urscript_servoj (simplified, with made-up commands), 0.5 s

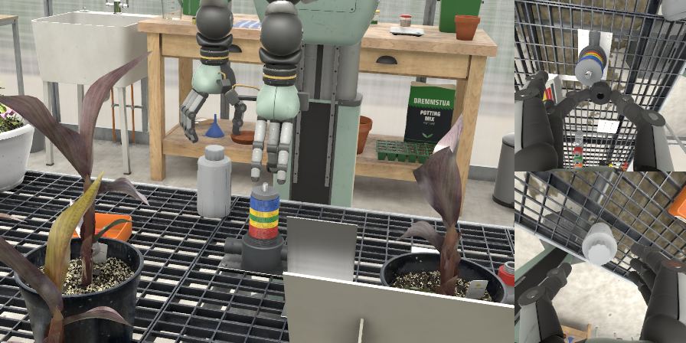R joints 107 38 -118 137 -68 -3 -121, 352 -166 943, -1 0 -100, 59 -81 -1, 86, tips 0 -52 145, 23 51 147, 0 51 147, -23 51 147. L joints 100 9 -109 88 -73 10 171, 529 8 951, 0 1 -100, -100 -3 0, 25, tips 0 23 144, 23 -78 145, 0 -20 146, -23 -78 145. Torso joints 775. Base. Camera 1621 217 1337, -92 -20 -34, -23 97 4
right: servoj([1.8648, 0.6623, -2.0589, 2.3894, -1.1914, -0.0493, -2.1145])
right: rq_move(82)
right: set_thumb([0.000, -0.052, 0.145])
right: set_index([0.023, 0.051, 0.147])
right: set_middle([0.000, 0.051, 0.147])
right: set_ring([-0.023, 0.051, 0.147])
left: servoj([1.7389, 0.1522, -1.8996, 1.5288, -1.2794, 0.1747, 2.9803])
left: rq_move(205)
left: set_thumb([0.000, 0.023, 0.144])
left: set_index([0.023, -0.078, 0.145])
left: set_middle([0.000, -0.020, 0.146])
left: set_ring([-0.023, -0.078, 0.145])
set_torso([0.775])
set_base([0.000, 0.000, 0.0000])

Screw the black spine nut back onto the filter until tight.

right: servoj([1.8635, 0.6605, -2.0589, 2.3879, -1.1913, -0.0489, -2.1128])
right: rq_move(81)
right: set_index([0.023, 0.050, 0.147])
right: set_middle([0.000, 0.052, 0.147])
right: set_ring([-0.023, 0.050, 0.147])
left: servoj([1.7267, 0.0814, -1.9289, 1.3922, -1.2558, 0.2042, 2.9742])
left: rq_move(234)
left: set_thumb([0.000, 0.011, 0.141])
left: set_middle([0.000, -0.002, 0.139])
set_base([0.000, 0.000, -0.0002])
